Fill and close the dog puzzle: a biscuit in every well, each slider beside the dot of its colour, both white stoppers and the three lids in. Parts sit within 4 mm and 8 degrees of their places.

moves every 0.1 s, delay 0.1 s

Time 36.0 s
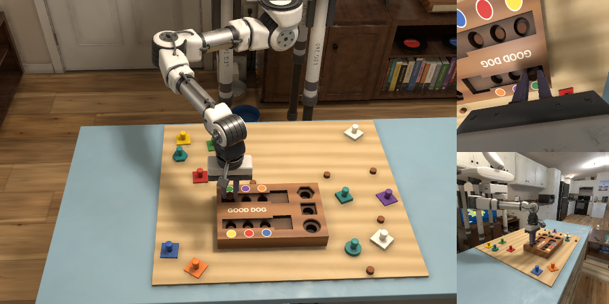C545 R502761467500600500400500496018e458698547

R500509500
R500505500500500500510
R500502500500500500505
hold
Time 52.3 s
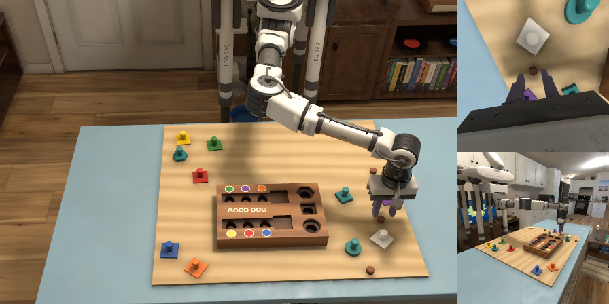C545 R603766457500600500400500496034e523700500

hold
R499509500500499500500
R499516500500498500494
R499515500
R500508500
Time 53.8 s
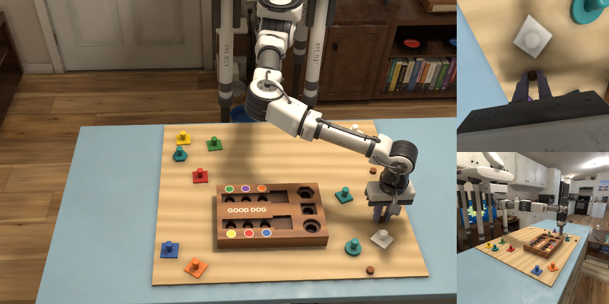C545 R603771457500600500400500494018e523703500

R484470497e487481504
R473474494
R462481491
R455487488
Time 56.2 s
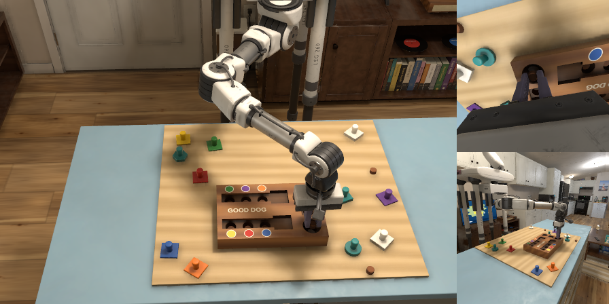C545 R554761444500600500400500492018e493698511

hold
hold
hold
hold
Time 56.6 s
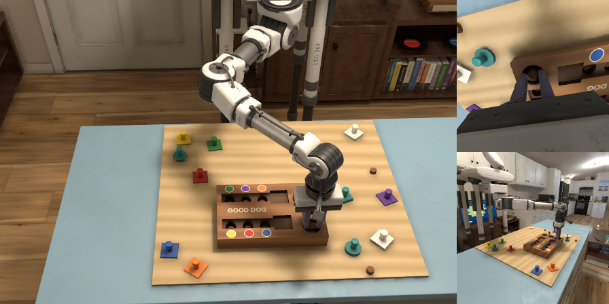C545 R554762444500600500400500492028e493698511

hold
hold
R508494494
R516488487500500500511
R526489480
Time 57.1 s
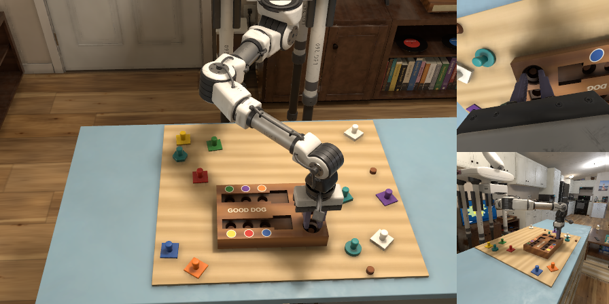C545 R555761443500600500400500492023e494698510

R531494475
R536499471e547502482
R538502470e553503483
R539505469e560505485
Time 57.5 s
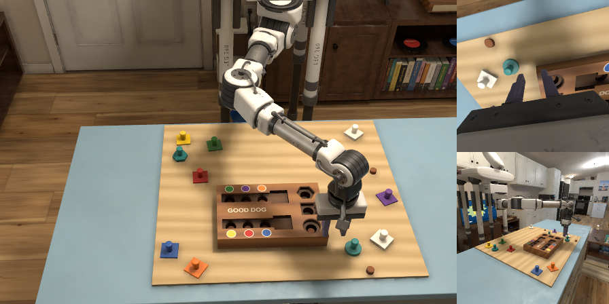C545 R568758433500600500400500492034e510698503

R539508469e566509489
R534512473e564510494
R527516479
R516516487499500499500
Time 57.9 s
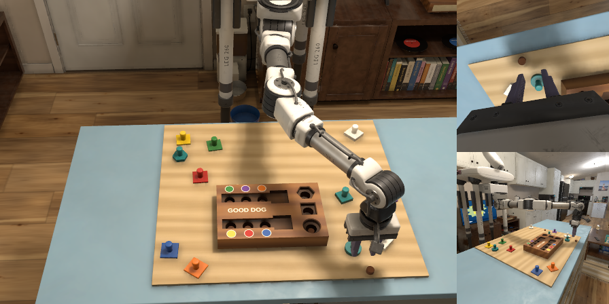C545 R584761421500600501400500492034e537701498

R507515493
R501508497
R501503499
hold
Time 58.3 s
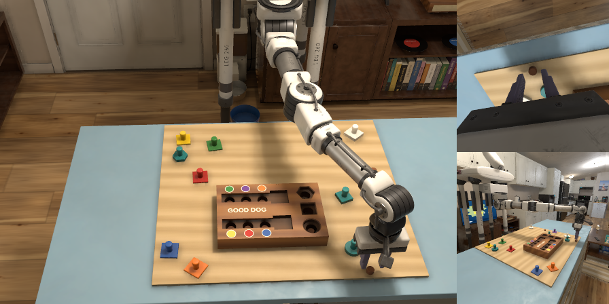C545 R588767418500600500400500492034e547705499

hold
hold
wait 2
R500508500500499500500
R500515500500498500494
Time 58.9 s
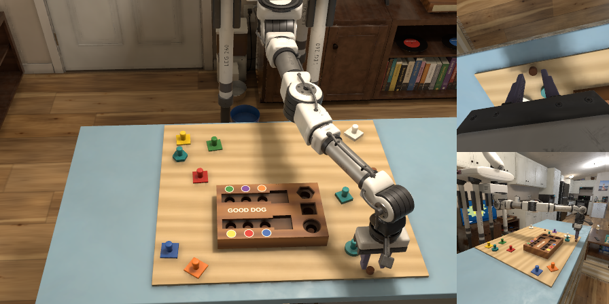C545 R588767417500600500400500492034e547705499

R500514500
R500507500
hold
hold
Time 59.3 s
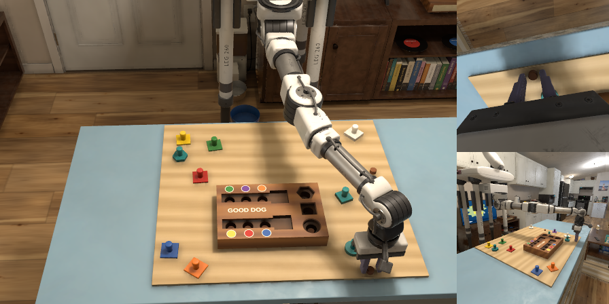C545 R588771418500600500400500490028e548707499

R500500500500500500488
hold
R500500500500500500496
hold
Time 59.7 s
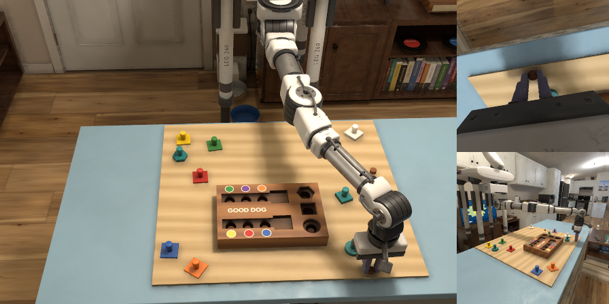C545 R588771418500600500400500490018e547708499

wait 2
R499487501
R497475504
R489469512
R481472522e447480500
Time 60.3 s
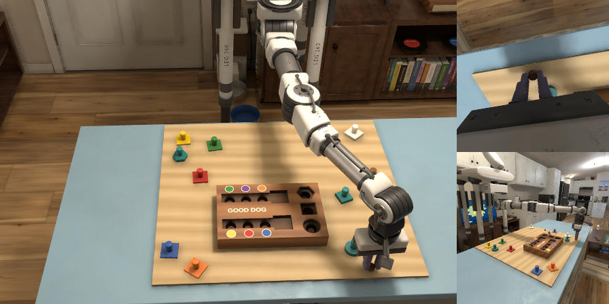C545 R588767418500600500400500491018e545705499

R472479532e434481505
R468486539501500501500e434484511
R466493542
R465498542501499500500
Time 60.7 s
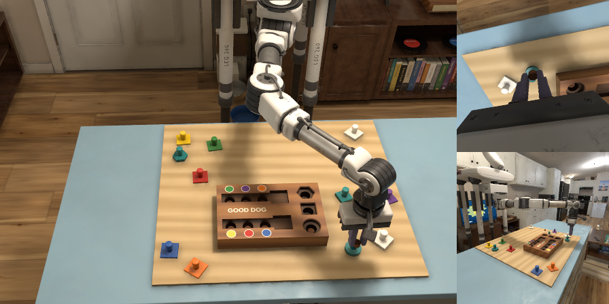C545 R577757430500600499400500490018e519697501

R465500542
R466501542e450494524
R469502538
R473503532
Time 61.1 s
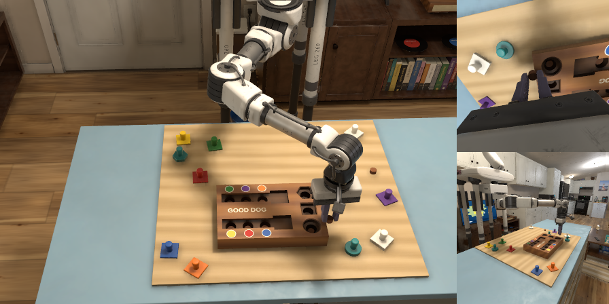C545 R563756447500600499401500490018e496695509

R481504523
R488504515
R495503508
hold
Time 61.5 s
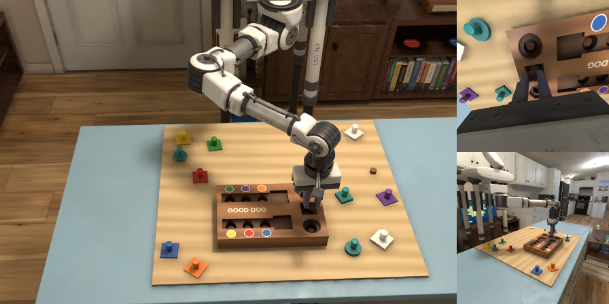C545 R554757458501600499401500490018e485695517

R500500500
hold
hold
hold
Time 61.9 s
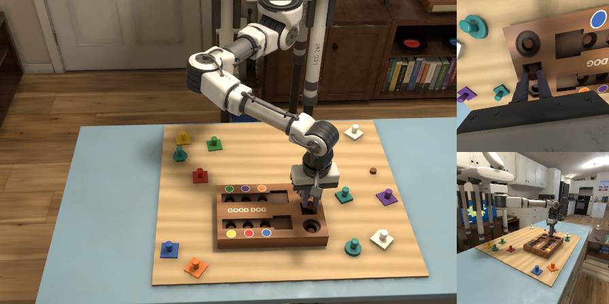C545 R554758458500600500401500490018e484695517

hold
R499506500
R499511500
R499510499
R500506499500500500510
R500502500500499500505
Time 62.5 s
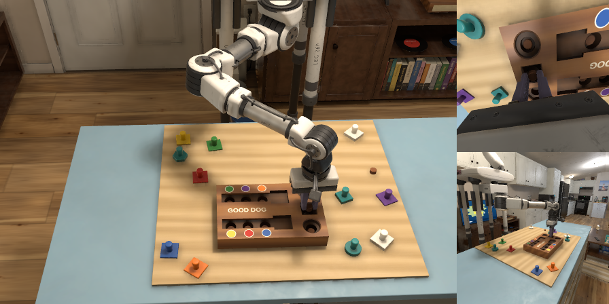C545 R554761458501600500401500490018e484697517

hold
R500500500500500500500
hold
hold
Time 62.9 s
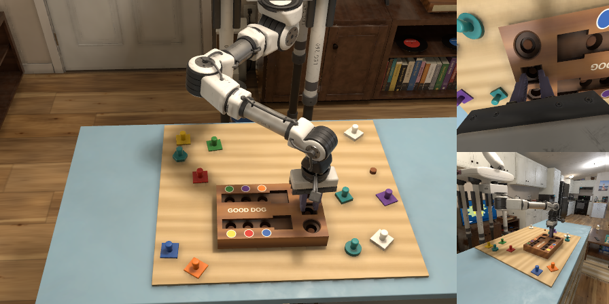C545 R554761458501600500401500489023e484697517

R508494506
R517488514500500500511e506489497
R526489521
R532494526
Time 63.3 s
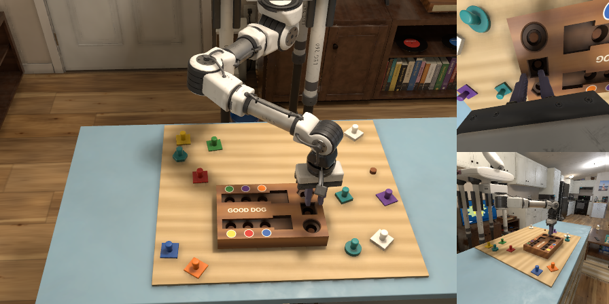C545 R558758462500600500401500489024e485696516

R538498530
R540499532e518496489
R542501533e521494488
R542501533
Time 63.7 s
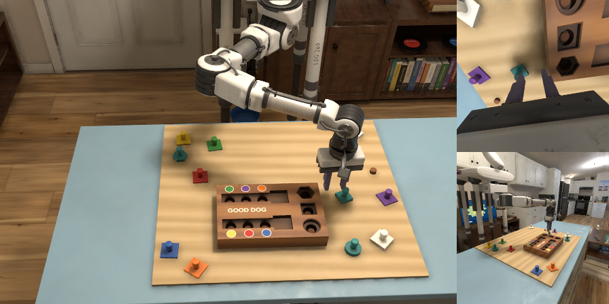C545 R574757475500600500401500489034e490694513

R541502533
R541503533
R541506533e531500486
R540508532e532500487
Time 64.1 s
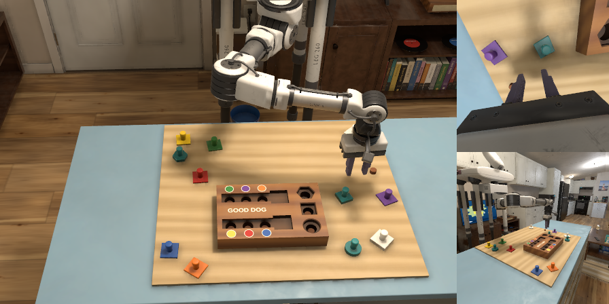C545 R591758489500600500401500489034e500693507

R536510528e532504488
R529513523e526505491
R519514515e518506494
R509512507
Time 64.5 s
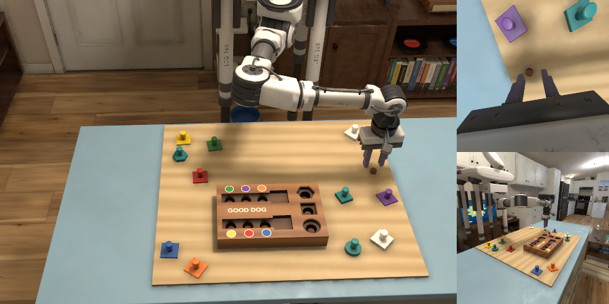C545 R605763500500600500401500489034e514694502

R503507502
R501503501
hold
hold
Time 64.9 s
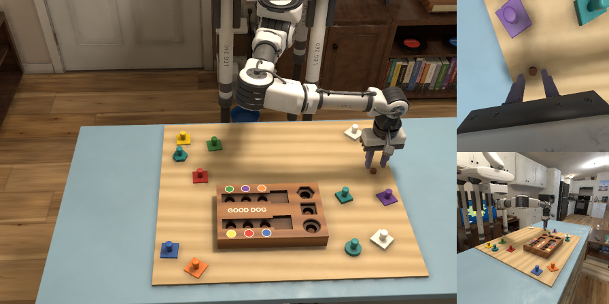C545 R607766501500600500401500489034e516696502

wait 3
R500508500500499500500
R500516499500498500494
R500514500
R499507500
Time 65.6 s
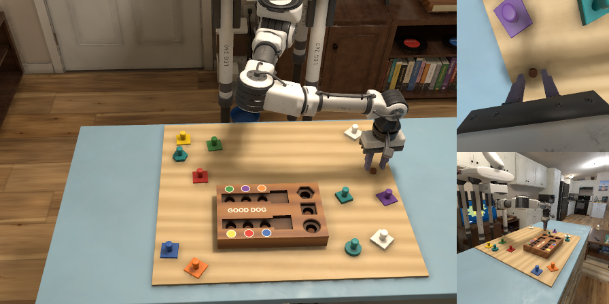C545 R607769501501600500401501488034e516698501

hold
R500501500
R500501500500500500488
hold
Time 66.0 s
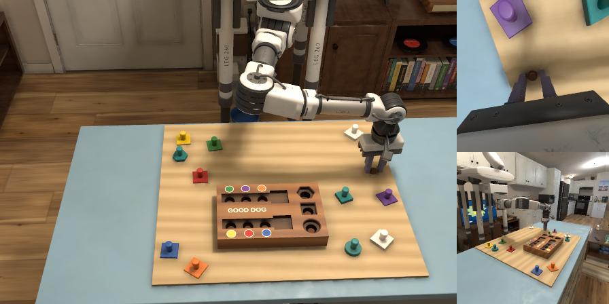C545 R606771501501600500401501487028e516699501

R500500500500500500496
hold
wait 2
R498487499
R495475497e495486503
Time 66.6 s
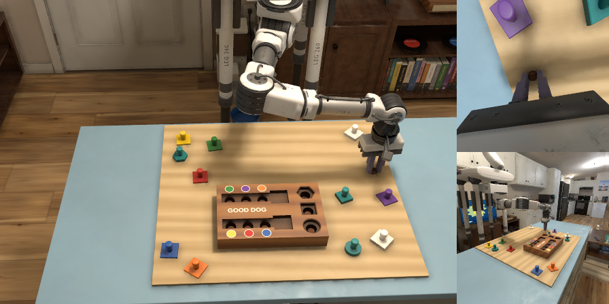C545 R606771501500600500401500487018e516699501

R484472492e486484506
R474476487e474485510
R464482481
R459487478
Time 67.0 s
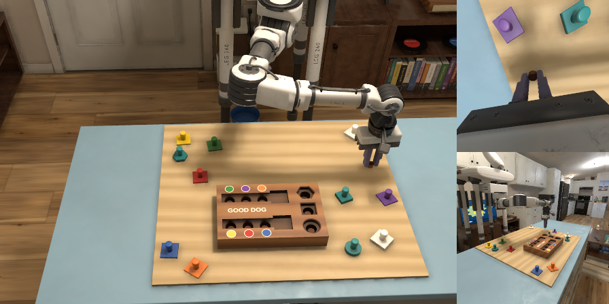C545 R600761498501600500401501487018e510693504

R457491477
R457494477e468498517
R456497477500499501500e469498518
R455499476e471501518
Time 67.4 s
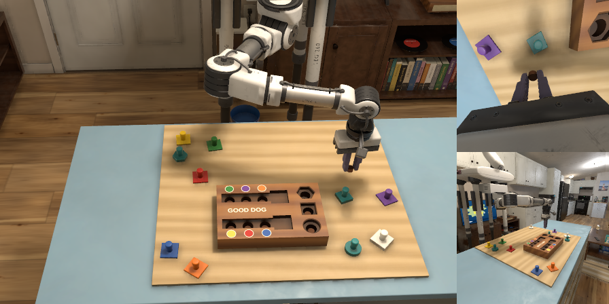C545 R583756488501600500401501487019e494692511

R456500476e473502518
R457500477e477501517
R461501479e479502516
R466502482500500500500e484502513
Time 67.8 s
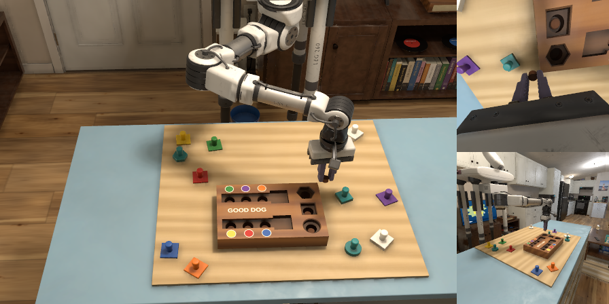C545 R565756478500600500401500486018e483692518

R476503487
R485504492
R493503497
hold
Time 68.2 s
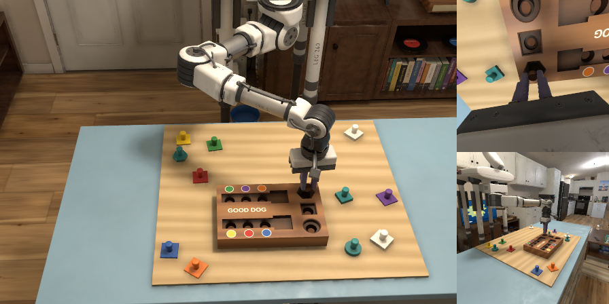C545 R554757472501600500401501486018e478694522

hold
R501500500
hold
hold
